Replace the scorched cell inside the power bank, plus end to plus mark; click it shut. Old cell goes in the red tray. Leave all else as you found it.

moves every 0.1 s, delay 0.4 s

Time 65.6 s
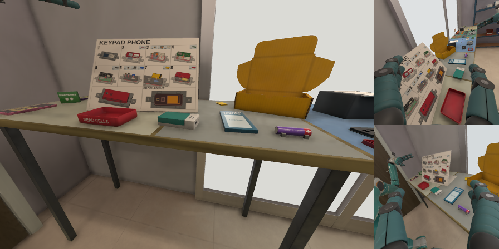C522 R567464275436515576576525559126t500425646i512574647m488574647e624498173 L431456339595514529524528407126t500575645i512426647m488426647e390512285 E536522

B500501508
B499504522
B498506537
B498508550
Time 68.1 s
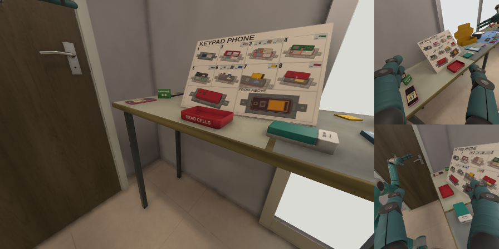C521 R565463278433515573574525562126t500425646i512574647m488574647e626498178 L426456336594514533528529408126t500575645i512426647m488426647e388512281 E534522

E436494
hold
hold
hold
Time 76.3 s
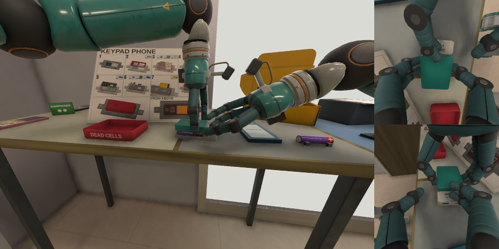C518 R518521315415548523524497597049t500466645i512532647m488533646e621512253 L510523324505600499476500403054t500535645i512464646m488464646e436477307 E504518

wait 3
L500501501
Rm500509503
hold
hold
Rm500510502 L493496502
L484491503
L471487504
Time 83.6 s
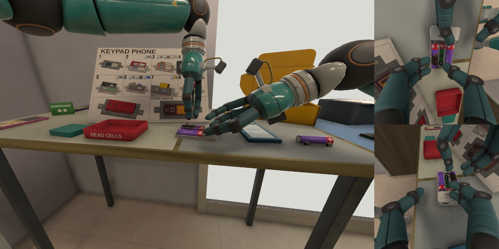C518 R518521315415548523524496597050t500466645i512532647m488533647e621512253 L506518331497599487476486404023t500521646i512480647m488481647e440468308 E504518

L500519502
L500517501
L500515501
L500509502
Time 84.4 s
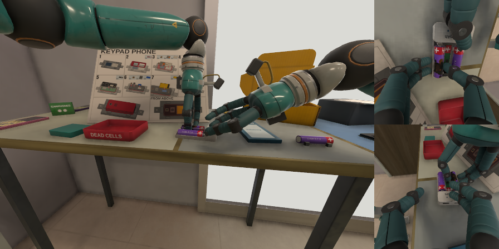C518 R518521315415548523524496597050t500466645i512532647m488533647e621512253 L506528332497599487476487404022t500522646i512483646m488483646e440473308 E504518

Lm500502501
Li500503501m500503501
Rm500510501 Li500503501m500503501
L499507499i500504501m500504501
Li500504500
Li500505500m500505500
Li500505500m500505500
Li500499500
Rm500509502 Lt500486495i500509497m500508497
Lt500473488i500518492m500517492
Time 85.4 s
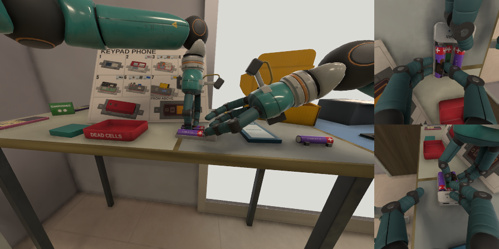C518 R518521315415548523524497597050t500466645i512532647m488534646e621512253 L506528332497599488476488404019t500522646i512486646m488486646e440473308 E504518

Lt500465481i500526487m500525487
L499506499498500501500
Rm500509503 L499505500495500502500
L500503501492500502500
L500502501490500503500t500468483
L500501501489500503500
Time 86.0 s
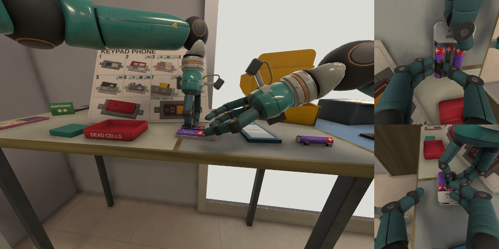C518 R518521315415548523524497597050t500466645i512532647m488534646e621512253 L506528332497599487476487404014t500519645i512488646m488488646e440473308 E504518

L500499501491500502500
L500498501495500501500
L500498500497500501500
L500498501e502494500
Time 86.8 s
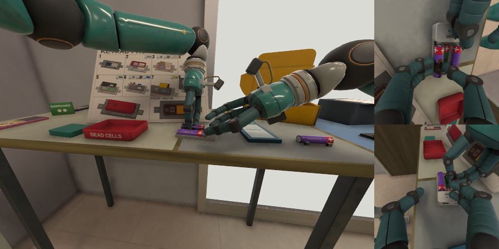C518 R518521315415548523524496597049t500466645i512532647m488533647e621512253 L506527332493595470477469408012t500517644i512487646m488487646e449472308 E504518

L498489502
L497488501
L497488500
L497490500e495489500
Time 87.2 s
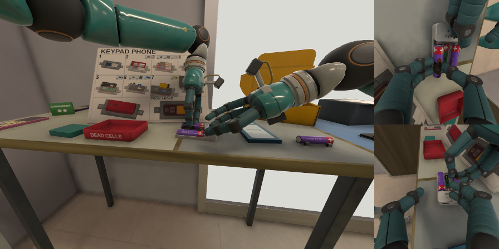C518 R518521315415548523524497597050t500466645i512532647m488533647e621512253 L506525333492595470477469408011t500516644i512488646m488488646e449469308 E504518

L498494501
hold
hold
R501504501t500504500i500496500m500501501 L494498500502497501500
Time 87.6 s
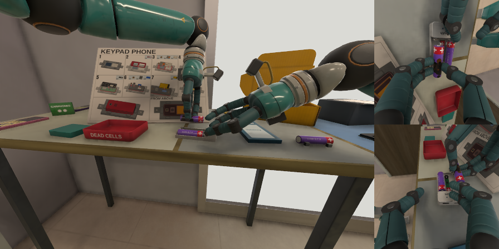C518 R518521315415548523524497597050t500466645i512532647m488533647e621512253 L504519332493595470477469408011t500516644i512488646m488488646e447466308 E504518

R503494501495499497500t500505500i500495500m500496500 L485494500505492503500
R516483501495499490500t500505500i500495500m500494500 L474490499509486505500
R532474500496499483500t500505500i500495500m500494499 L464488496513480506500
R544476498496499477500t500505500i500496500m500494500 L453492493516475505500
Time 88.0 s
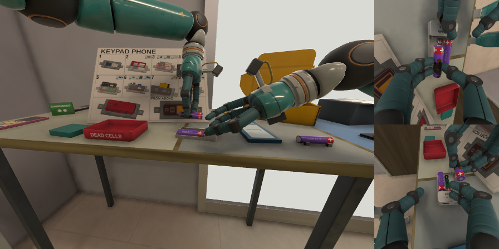C518 R518521315415548523524497597050t500466645i512532647m488533647e621512253 L504518332492595470478469407011t500516644i512488646m488488646e445464308 E504518

R550482498495498474500t500504499i500497499m500496499 L446498493517471504500
R553489499494498473500t500513496i500490497m500489497 L444500493518470504500t500473485i500527485
R554496499494498472500t500503499i500497499m500497499 L446501493518471504500
R555502499495497472500t500508498i500493499m500493499 L452504493516474503500
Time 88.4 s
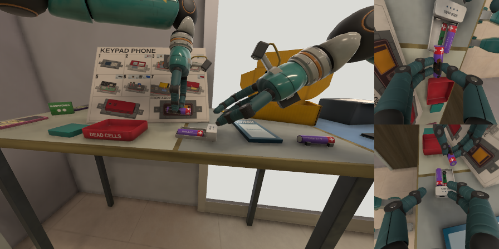C518 R528513314426565518522498597038t500472645i512527647m488528647e627496258 L491514331491598484504485401011t500516644i512488646m488488646e426459306 E504518

R554507499494497473500t500494502i500504501m500503501 L460507494514477502500
R549513499494497474500i500504501m500503501 L472508496510484501500
R543516500495497476500 L483506498506490500500e485498489
R532514500496498482500i500502501 L492504499e494497495
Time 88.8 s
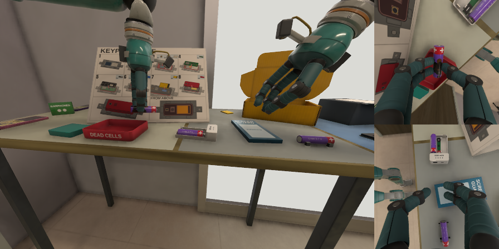C518 R552510313458590511519497598023t500480643i512520645m488521645e631479260 L466514329488599507546512412011t500517644i512488646m488488646e402456295 E504518

R521509499497499488500 L499501500501499500500
R510505500
hold
hold
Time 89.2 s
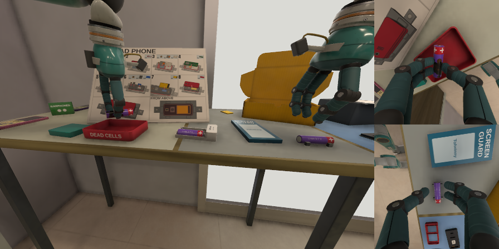C518 R574515313492600502514499599031t500476645i512523646m488523646e630475261 L455517327484597518564524427011t500517644i512488646m488488646e395455290 E504518

hold
Lt500473486m500526485
R500500500
hold
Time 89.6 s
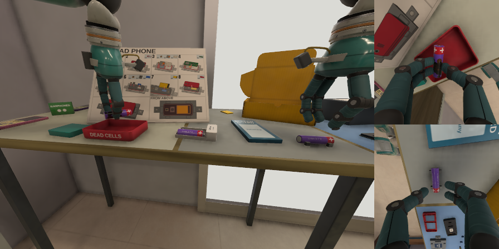C518 R578517313500600500513500599031t500475645i512524647m488524646e630475262 L455517327484597518564524427011t500517644i512488646m488488646e395455290 E504518

L499500499
hold
hold
hold
R499508499 L499507499
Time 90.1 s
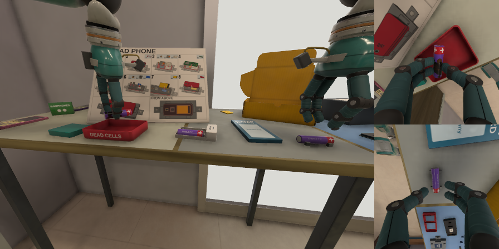C518 R578517313500600500513500599031t500475645i512524647m488524646e630475262 L455517327484597518564524427011t500517644i512489646m488489645e395455290 E504518

R497515499 L498513497500499500500
R497518499500501500500 L498516497
R498518499 L499517499
R499517499 L500516500
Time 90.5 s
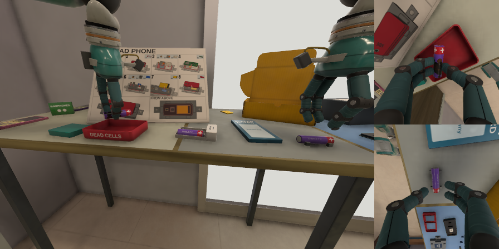C518 R578518313500600500513500599031t500475645i512524647m488524646e630475261 L455518327484597518564524427011t500517644i512489646m488489645e395455290 E504518

R500513500 L500513500
R500507500 L500508500
hold
R500501500
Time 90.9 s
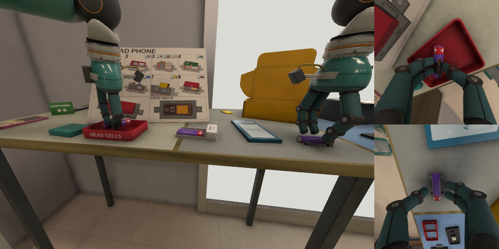C518 R577526312500600500514500599031t500475645i512524647m488524646e630479261 L454525326484597518564524427011t500517644i512489646m488489645e395459290 E504518

hold
Rt500503500i500496500m500497500 Lt500479490i500521489m500520490
Rt500504500i500495500m500496500 Lt500493497i500507497m500507497
R501501500t500504500m500496500 L500501500t500501500i500499500m500499500
Rt500504500i500495500m500496500 Lt500502500i500498500m500498500
Rt500504500i500495500m500501500 L500500499t500503500i500498500m500498500
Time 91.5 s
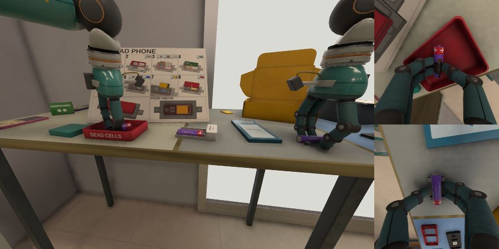C518 R577528312500600500514500599031t500476645i512523646m488523646e630480261 L454526326484597518564524427011t500517644i512489646m488489645e394460290 E504518

Rt500504500i500495500m500501500
Rt500504500i500495500 L501498500
Rt500504500i500495500 L501494500t500502501
Rt500499500i500495500 L500488500i500496500m500497500
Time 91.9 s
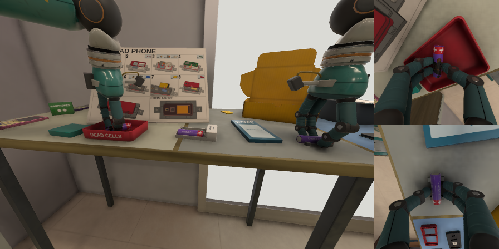C518 R577528312500600500514500599022t500481645i512519647m488520647e630479260 L454526326484597518565524427016t500519644i512485646m488485646e394460290 E504518

Rt500499500i500499500 L500484500t500500501i500495500m500496500
Rt500512495i500490496m500490497 L500482500m500496500
R500499499t500525488i500480491m500481493 L500488500
R500496499t500532481i500473487m500474489 Lm500498500
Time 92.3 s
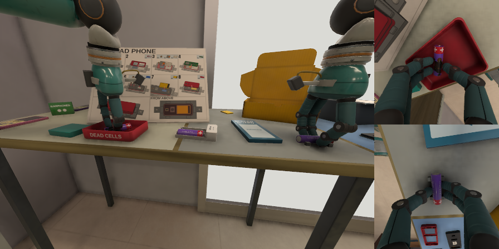C518 R577528312499600500514500599019t500483645i512517647m488522647e630479260 L454524326484597518564524427019t500521645i512485646m488485646e394458290 E504518

R501492500i500473486m500477490
R501489501i500472486m500480492 Lt500501500
R500488501
R500490500t500529483
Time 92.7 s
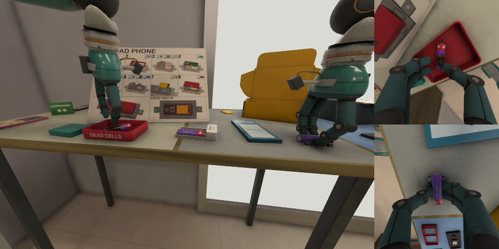C518 R577527312500600500514500599012t500487644i512516646m488516645e630479261 L454519326484597518564524427023t500521645i512481646m488481646e394456289 E504518

R500494500
hold
hold
R500500500
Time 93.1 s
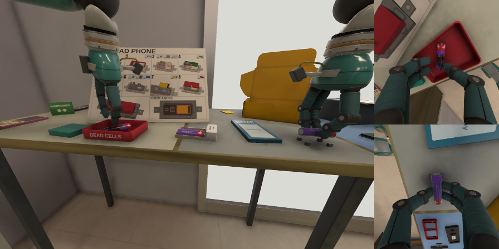C518 R577522312500600500514500599011t500487644i512515646m488516645e630477261 L454519326484597518564524427024t500521645i512480646m488480646e394456289 E504518

R499499500 L499500500500501500500t500505500i500494500m500495500
R492495502500500499500 L496497501499504500500t500513500i500486500m500486500
R482490505499501498500e489492518 L492493501497508500500t500521500i500479500m500479500
R468484509498502498500e481483529 L485489502495514499500t500518500i500482500m500481500
R457480512498502497500e470477538 L477487503494520499500
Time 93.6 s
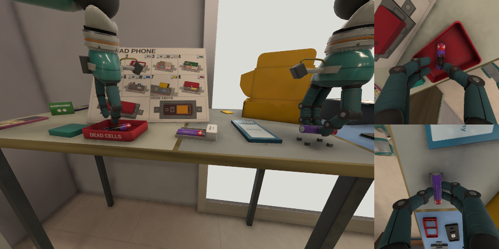C518 R577522312500600500514500599011t500487644i512515646m488516645e630477261 L454519326484597518564524427026t500522645i512479646m488479646e394456289 E504518

R448482514498503497500e461473542 L468490504493526499500
R445488515498503497500e456473540 L462495505492530498500
R443494515498503497500e451481537 L459500505492532498500
R443497515498503497500e447490533 L461503505493532498500
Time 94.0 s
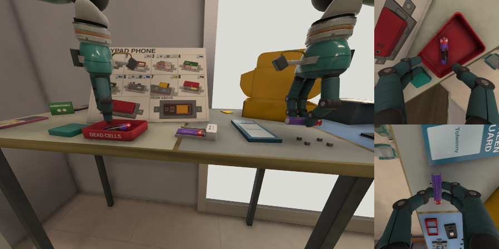C518 R564515316503600498516502599011t500487644i512515646m488516645e621471274 L448514327488598514548518414066t500543645i512459646m488459646e389454284 E504518

R443501515498503497500e443490529 L467508505494529498500
R444504515499503497500e443493523 L475512504495523498500
R446508514499502497500e442499518 L483511502497517498500
R452513513499502497500e446504512 L490508501498511499500
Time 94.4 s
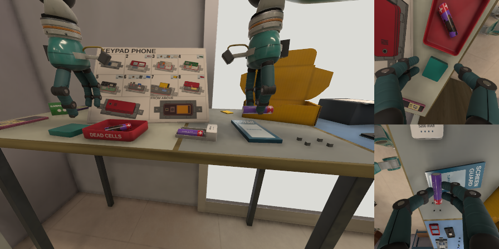C518 R539512322508599493521505598011t500487644i512515646m488516645e599462290 L431514329496600507504507400069t500544645i512458646m488457646e380452273 E504518

R465513510499502498500 L496504500
R478509506 L499501500500501500500
R490504502
hold
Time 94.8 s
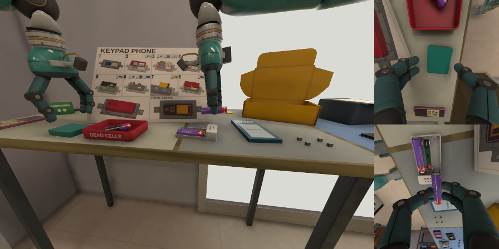C518 R516516328513599490525506597011t500487644i512515646m488516645e574461299 L423518330500600502477502403069t500544645i512458646m488457646e378453270 E504518

R500500500
hold
R500501500500500499500i500471485m500480492 L500501500
R497506500499501496500 L501507498500501500500
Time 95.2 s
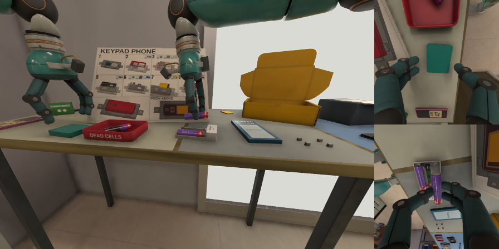C518 R510518330514599490526506596011t500487644i512515646m488516645e567463299 L423518330500600502476502403069t500544645i512458646m488457646e377453270 E504518

R495512501499501494500 L501513496
R496513501499500496500 L500517497
R499511500 L499517499
R501509500 L500516499
R500506500 L500513500
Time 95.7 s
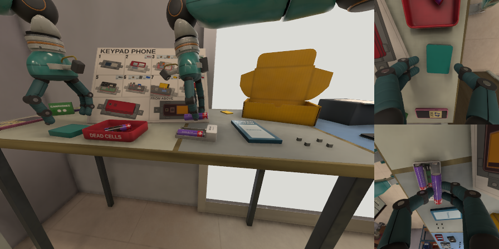C518 R509520330517598489527506596011t500487644i512515646m488516645e563464300 L423521329500600502475502403069t500544645i512458646m488457646e377454270 E504518

R498504500 L500507500
R496502501500500501500 L500502500
R496502501501499502500
R497502501501499503500
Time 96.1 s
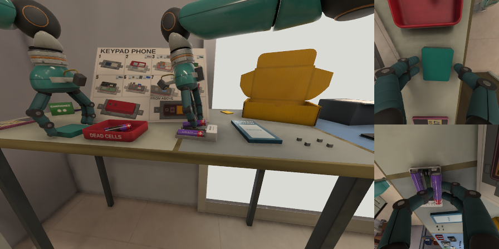C518 R508525330519597488527506596011t500487644i512515646m488516645e561466299 L423528328500600502475502403069t500544645i512458646m488457646e377456270 E504518

R500503501501499506500 Lm500500501
R501504500502499510500 Li500499501
R502505499503500513500 Lt500500501
R502506498503501512500
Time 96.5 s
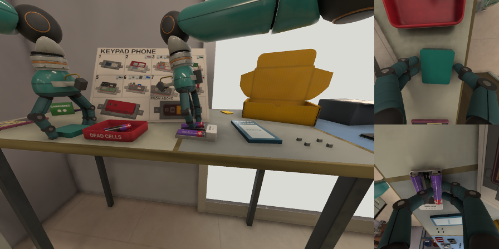C518 R507526330517598489526506596011t500487644i512515646m488516645e562467299 L423528329500600501475501403070t500544645i512458646m488457646e377456270 E504518

R501505499501501508500 Li500499500
R500505499
hold
Li500499500
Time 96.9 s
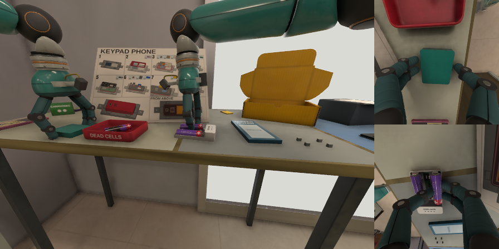C518 R507527330502600493525506597011t500487644i512515646m488516645e573470299 L423528329500600502475502403070t500544645i512458647m488457647e377456270 E504518

Rt500522489i500477490m500485495 Lt500496500i500504500m500504500
Rt500508497i500492497m500495499 Lt500488500i500512500m500512500
R500504499t500499500i500501500m500501500
R500503499t500498500i500502500m500502500 Li500506500m500510500
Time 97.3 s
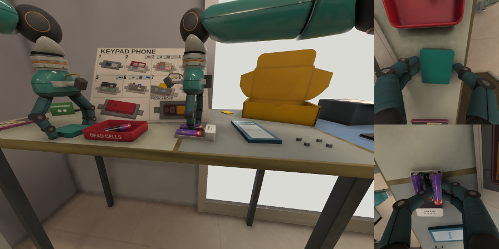C518 R507527330498600494525506597011t500487644i512515646m488516645e574470299 L423528329500600501475501403069t500544646i512457647m488457647e377456271 E504518

R500501500 Lt500487497i500508498m500508498
R500499500 Lt500473492i500518495m500518495
R499497500 Lt500463486i500527492m500526492
R499494499502499499500e499492501 Lt500464488m500526493
R500491499504499499500 Lt500463487i500529492m500529492
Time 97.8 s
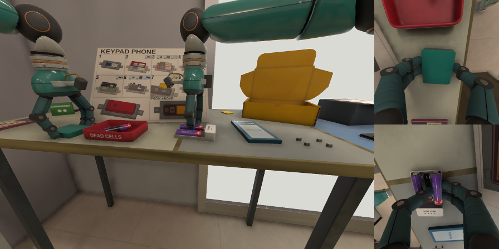C518 R507527330498600494525507597016t500485644i512517646m488518645e574470299 L423528328500600501475501403058t500540646i512465647m488465647e377456271 E504518

R501492499504500499500m500499500 L500500500
R502494499504500498500t500497500i500501500 L500497501
Rt500496501m500500501 L500492501
R501499500m500501501 L499486500
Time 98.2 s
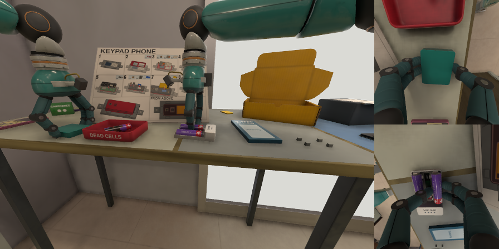C518 R507525330498600496524505597017t500484644i512518646m488518645e575468299 L423528328500600502475501403054t500537645i512465646m488465646e377456270 E504518

Ri500501500 L500483500
Rt500498501m500501501 L500482500
L500484500
Rt500499500 L500488500
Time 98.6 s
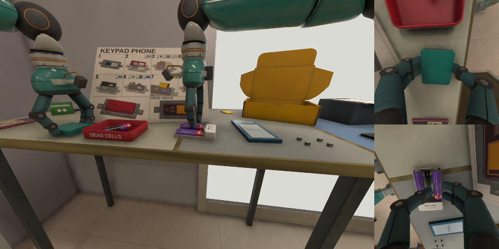C518 R508523330500600500525500597020t500482645i512518646m488518645e575466298 L423526329500600502475502403054t500536645i512465646m488465646e377455270 E504518

L500494500
hold
hold
R499500500500499500500t500504500i500496500m500496500
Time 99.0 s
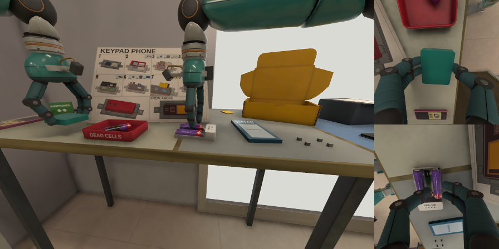C518 R508523330500600500525500597023t500480646i512519647m488519647e575466298 L423519329500600502475502403054t500536645i512465646m488465646e377453269 E504518

Rt500505500i500495500m500495500
Rm500495500 L500500500
R500502500t500505500i500495500m500495500
R500505500t500503499i500498499m500498499
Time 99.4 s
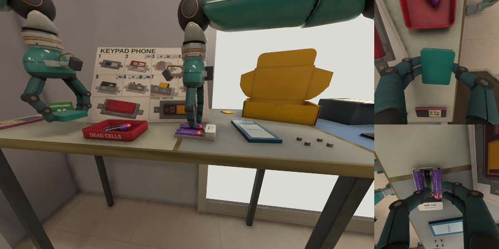C518 R508523330500600500524500597021t500480645i512519647m488519647e575466298 L423518329500600502475502403054t500536645i512465646m488465646e377453269 E504518

R500507499t500513495i500490496m500490496
R500507499t500504499i500497499m500496499
R500508499t500502500i500498500
R500511499t500501500m500498500
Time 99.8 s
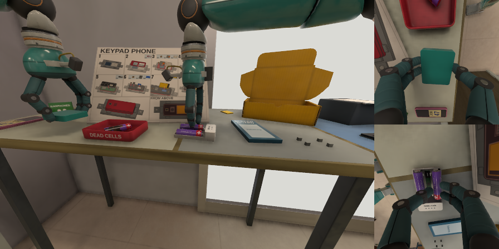C518 R507524330500600500524500597010t500486645i512513646m488513647e575467298 L423518329500600502475502403054t500536645i512465646m488465646e377453269 E504518

R500514499i500498500
hold
hold
R501502500i500499500 L508497501504500500500
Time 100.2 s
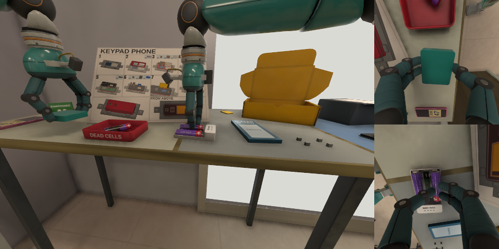C518 R507525330500600501524499597005t500489644i512511645m488511645e575468299 L423518329500600502475502403054t500536645i512465646m488465646e377453269 E504518

R502491500500500500500t500501500m500499500 L518494500508500501500e501493499
R512478500503500504500t500499500i500501500m500501500 L530492498514500501500
R523468501508501507500t500495500i500505500m500505500e537483491 L542491497518500500500
R532469501511503510500t500493501i500506501m500506501 L550494496519499498500
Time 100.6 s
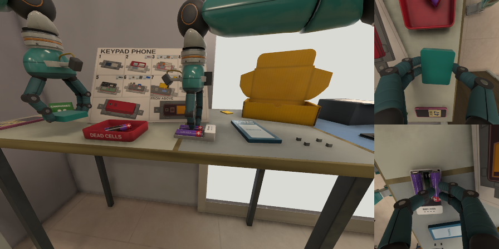C518 R507525330500600500524500597005t500489644i512511645m488511645e575468299 L424517329500600504475504403054t500536645i512465646m488465646e377453269 E504518

R538475501512503512500t500494501i500505501m500506501 L553499497517500496500
R543483502512503512500t500496501i500504501 L554501497512500495500
R545488503513503512500 L555500498507500494500
R546493503513503512500 L554500499500500495500
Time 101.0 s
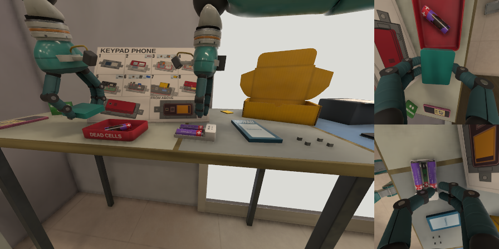C518 R516513330491599511526491596011t500485644i512514645m488514646e590463295 L441514328500596528476528407054t500536645i512465646m488465646e379451271 E504518

R546494502512503512500e552499452 L554500499494500496500
R545491502512502512500t500499500e545494449 L555500500488500498500
R542487502511502512500e539493448 L554501500484500501500
R533489502509502510500e526492458 L550503500482500504500e559504532
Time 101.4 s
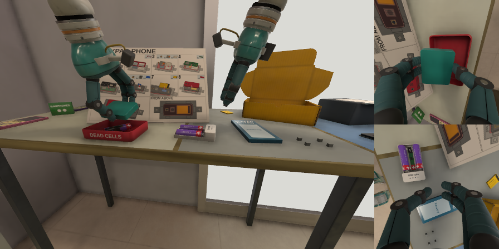C518 R535507332474591531533478592018t500482645i512517646m488517646e616463279 L465514327507592539478539411054t500536645i512465646m488465646e389456285 E504518

R522492501506501507500 L545506500482500506500e558502525
R510495501 L533506500487500505500
L521507500492500504500
L510503500496500502500
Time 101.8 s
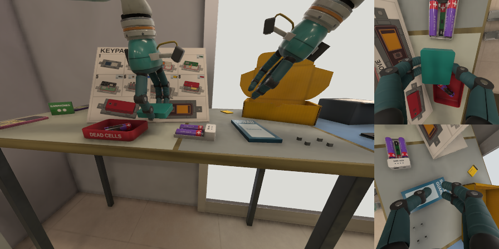C518 R553502333461579547541469586019t500481645i512518646m488517646e633460258 L489514327506598517478518404054t500536645i512465646m488465646e413458301 E504519

R500500500
hold
hold
L505503499
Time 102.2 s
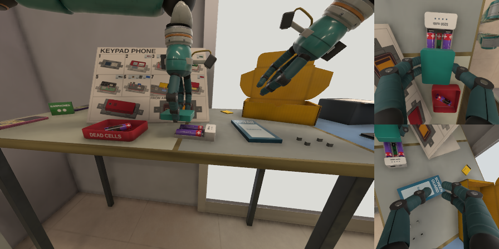C518 R556501333459577549542469585019t500481645i512518646m488517646e634459254 L499517327499600502478502402054t500536645i512465646m488465646e428460306 E504518

L511505497
L513507496
L512508497
L510510498
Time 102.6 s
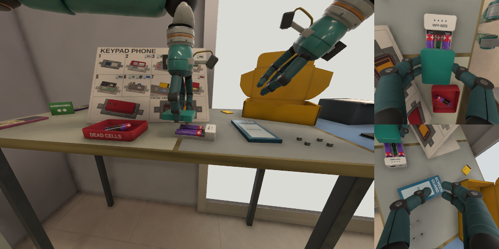C518 R556501333459577549542469585019t500481645i512518646m488517646e635459254 L500517326499600503478502402054t500536645i512465646m488465646e428460306 E504518

L506511499
L503511499
L501509500
L501507500
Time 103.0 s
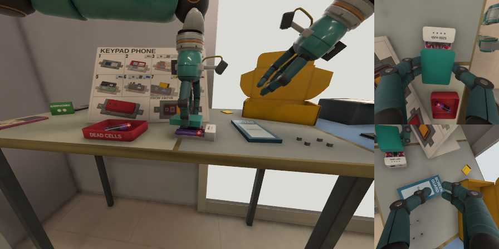C518 R556501333459577549542469585019t500481645i512518646m488517646e635459254 L505521325499600503478502402054t500536645i512465646m488465646e433462307 E504518

L501506500
L501506499
L500506499
L500508500
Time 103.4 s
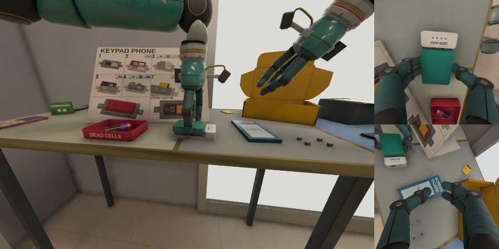C518 R556501333459577549542469585019t500481645i512518646m488517646e635459254 L506525325499600503478502402054t500536645i512465646m488465646e434464307 E504518

L500510500
L500511499
hold
L499509500
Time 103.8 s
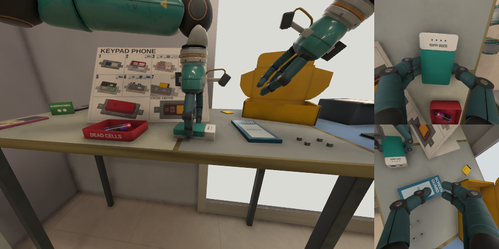C518 R556501333459577549542469585019t500481645i512518646m488517646e635459254 L507526325500600503478503402054t500536645i512465646m488465646e434465307 E504518

L499505500
L499502500
L500500500
L500498500
L500497500
